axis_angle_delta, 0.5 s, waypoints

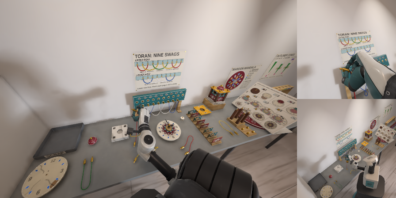R 444 -334 304, 95 -9 -28, 11 -78 62, 1, tips 17 34 106, 18 57 108, 6 45 63, -10 43 56, -22 42 51. Base. Head -45 35. Camera 54 -67 717, 58 -58 -58, -71 -71 0

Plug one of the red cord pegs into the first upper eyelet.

position: 4.7 -8.3 -2.3; rotation: 0.67 0.12 -0.73 43.0; gripper: 0.0; thumb: 0.1 1.0 -0.4; index: 0.2 -1.0 -0.5; middle: 0.0 0.0 0.0; ring: 0.0 -0.1 0.0; little: 0.1 0.0 0.0
base: 0.0 0.0 0.0
